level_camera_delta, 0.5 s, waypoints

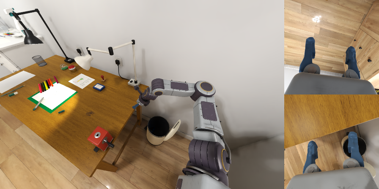R -31 542 395, -44 86 27, 52 0 85, 72. L -251 392 -139, 0 100 6, 90 3 -44, 72. Base. Head -60 49. Camera 1367, 0 75 66, 100 0 0

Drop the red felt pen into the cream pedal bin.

R499500500 L499500500 B549524490
